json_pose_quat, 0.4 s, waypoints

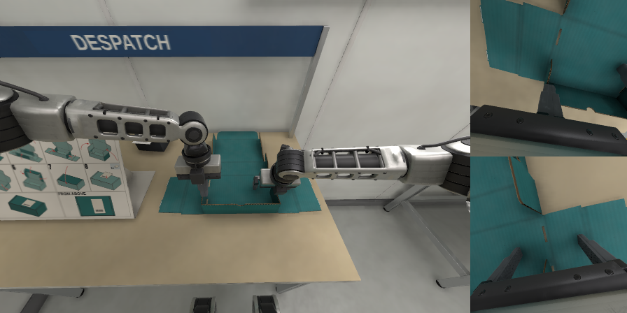R 428 -140 837, 33 -1 -94, -2 -100 0, 110. L 372 84 902, -16 -1 -99, 1 -100 0, 0. Base. Head -1 46. Camera 117 -2 1311, 70 -2 -71, -3 -100 0
{"right": {"position": [0.428, -0.140, 0.837], "rotation": [0.002, 0.986, -0.012, 0.167], "gripper": 0.110}, "left": {"position": [0.372, 0.084, 0.902], "rotation": [0.002, 0.997, 0.006, -0.079], "gripper": 0.000}, "base": [0.000, 0.000, 0.000], "head": [-0.025, 0.799]}

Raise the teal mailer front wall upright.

{"right": {"position": [0.425, -0.142, 0.820], "rotation": [0.000, 0.964, 0.001, 0.265]}, "left": {"position": [0.375, 0.085, 0.895], "rotation": [0.002, 0.996, 0.005, -0.086]}}
